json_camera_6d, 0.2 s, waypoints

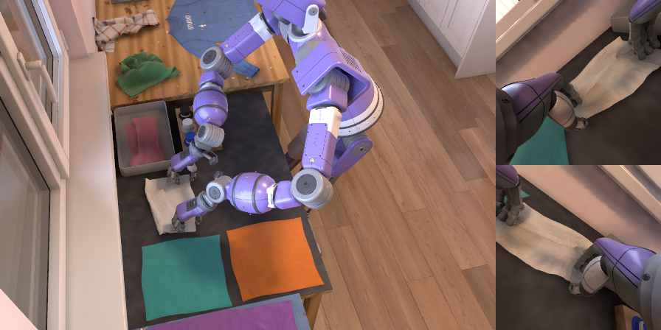R -222 51 1746, -1 63 77, -98 13 -12, 32, tips 15 23 124, 21 70 126, 4 70 125, -12 71 121. L -191 189 1634, -3 63 78, 99 -7 9, 32, tips 15 -23 125, 21 -71 125, 4 -70 125, -13 -71 122. Base. Camera 1392, -1 -63 -78
{"right": {"position": [-0.222, 0.051, 1.746], "rotation": [0.178, 0.763, -0.622, -0.984, 0.134, -0.117], "gripper": 0.032, "thumb": [0.015, 0.023, 0.124], "index": [0.021, 0.070, 0.126], "middle": [0.004, 0.070, 0.125], "ring": [-0.012, 0.071, 0.121]}, "left": {"position": [-0.191, 0.189, 1.634], "rotation": [-0.108, -0.777, 0.620, 0.994, -0.067, 0.090], "gripper": 0.032, "thumb": [0.015, -0.023, 0.125], "index": [0.021, -0.071, 0.125], "middle": [0.004, -0.070, 0.125], "ring": [-0.013, -0.071, 0.122]}, "base": [0.000, 0.000, 0.000]}

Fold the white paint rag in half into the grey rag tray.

{"right": {"position": [-0.223, 0.052, 1.747], "rotation": [0.177, 0.763, -0.622, -0.984, 0.134, -0.116], "gripper": 0.023, "thumb": [0.015, 0.028, 0.124], "index": [0.021, 0.064, 0.126], "middle": [0.004, 0.065, 0.125], "ring": [-0.012, 0.067, 0.121]}, "left": {"position": [-0.191, 0.191, 1.635], "rotation": [-0.109, -0.777, 0.620, 0.994, -0.070, 0.086], "gripper": 0.021, "thumb": [0.015, -0.031, 0.124], "index": [0.021, -0.067, 0.125], "middle": [0.004, -0.065, 0.125], "ring": [-0.013, -0.065, 0.122]}, "base": [0.000, 0.000, 0.000]}
